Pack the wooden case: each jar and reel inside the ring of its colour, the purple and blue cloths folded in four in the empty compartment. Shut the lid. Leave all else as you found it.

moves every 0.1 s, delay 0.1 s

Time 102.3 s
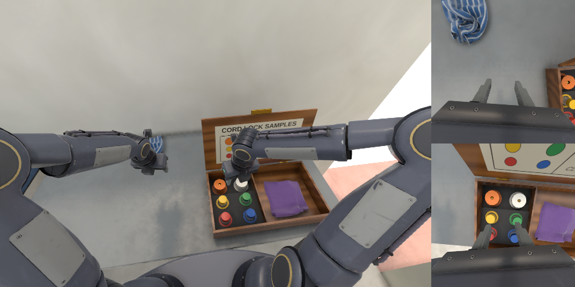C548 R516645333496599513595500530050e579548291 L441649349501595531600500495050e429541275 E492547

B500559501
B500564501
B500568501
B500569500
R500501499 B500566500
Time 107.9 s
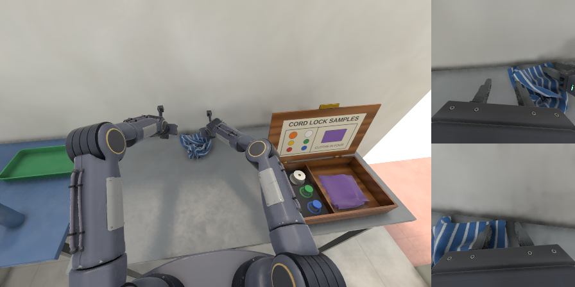C548 R486686440478575562594500533042e538617340 L440663418503579562600500495050e432576315 E492547

hold
hold
R501501499500500500484
hold
hold
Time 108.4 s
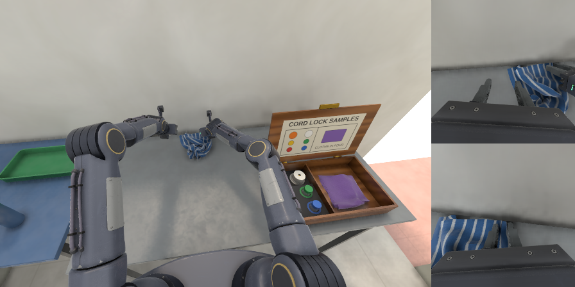C548 R486686440478575562594500533017e538617340 L440663418503579562600500495050e432576315 E492547

R501501498500500500497
hold
hold
hold
R500501499500500500493
R500501499500500500493
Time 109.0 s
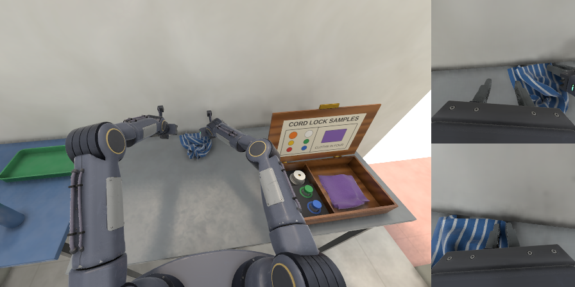C548 R486686440478575562594500533015e538617340 L440663418503579562600500495050e432576315 E492547

R500501498500500500495
hold
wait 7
R500500498
R500499498
R501498498
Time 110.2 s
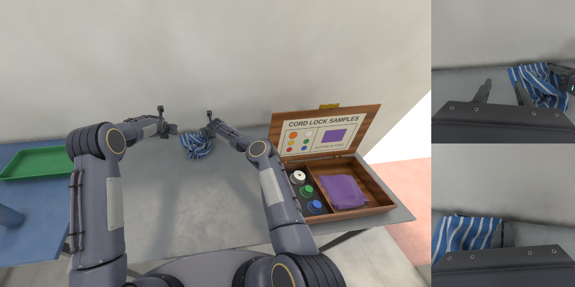C548 R486685440478575562594500533003e538617340 L440663418503579562600500495050e431576315 E492547

R501498499
R501498499
R500499499
hold
hold
hold
